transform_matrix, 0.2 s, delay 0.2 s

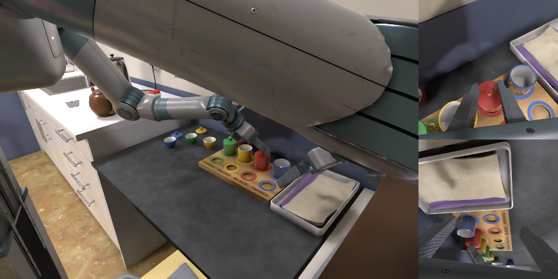R 650 -181 913, 0 60 -80, -100 0 0, 128. L 689 47 880, 67 -4 -74, -6 -100 0, 36. Base. Camera 187 -599 1331, 36 82 -45, 91 -42 -4
right matrix: 0.004 -1.000 0.001 0.650 -0.800 -0.003 0.600 -0.181 -0.600 -0.003 -0.800 0.913; gripper: 0.128
left matrix: 0.743 -0.064 0.666 0.689 -0.049 -0.998 -0.042 0.047 0.667 -0.002 -0.745 0.880; gripper: 0.036
base: 0.000 0.000 0.000

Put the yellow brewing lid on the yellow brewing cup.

left matrix: 0.742 -0.064 0.667 0.672 -0.049 -0.998 -0.041 0.047 0.668 -0.002 -0.744 0.907
base: 0.000 0.000 -0.001
